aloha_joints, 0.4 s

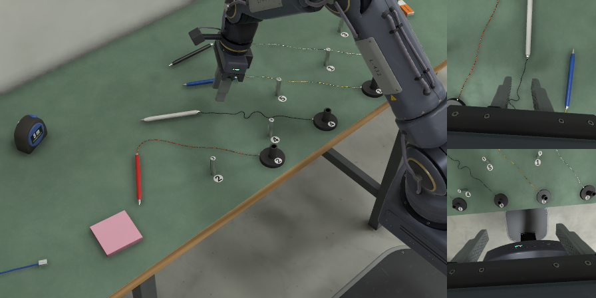R joints -54 28 -14 87 -8 79 43, 377 29 274, 0 0 -100, 0 -100 0, 110. L joints -10 43 -17 85 -27 48 73, 562 280 77, 11 20 -97, 85 -52 -1, 32. Torso joints 534. Camera -206 965 1028, 49 -45 -74, -66 -75 2
[-0.172, 0.743, -0.299, 1.485, -0.471, 0.842, 1.267, 0.29, -0.948, 0.492, -0.251, 1.525, -0.146, 1.374, 0.759, 1.00, 0.534]

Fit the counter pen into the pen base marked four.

[-0.245, 0.865, -0.483, 1.422, -0.636, 0.713, 1.454, 0.29, -0.948, 0.491, -0.251, 1.525, -0.146, 1.374, 0.759, 1.00, 0.534]
